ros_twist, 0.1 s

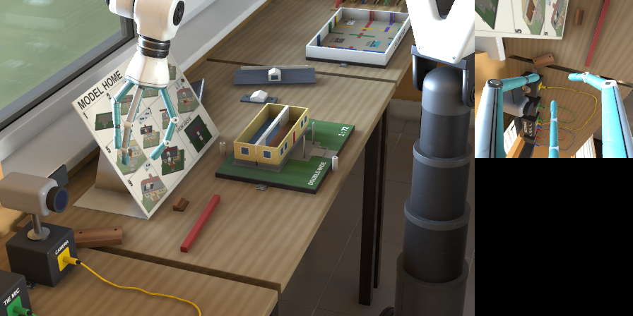R 546 -358 1016, 29 -8 -95, -7 99 -10, 73, tips 0 -43 199, 37 22 200, -37 21 199. Base. Camera 1305 800 1750, -58 -65 -48, -73 68 -4

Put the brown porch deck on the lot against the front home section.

twist: {linear: {x: 0.118, y: -0.159, z: 0.082}, angular: {x: 0.24, y: 0.41, z: -1.13}}
gripper: {position: 0.073}
thumb: {thumb_x: 0.000, thumb_y: 0.000, thumb_z: 0.000}
index: {index_x: 0.000, index_y: 0.000, index_z: 0.000}
middle: {middle_x: 0.000, middle_y: 0.000, middle_z: 0.000}
cmd_vel: {linear: {x: 0.000, y: 0.000}, angular: {z: 0.00}}
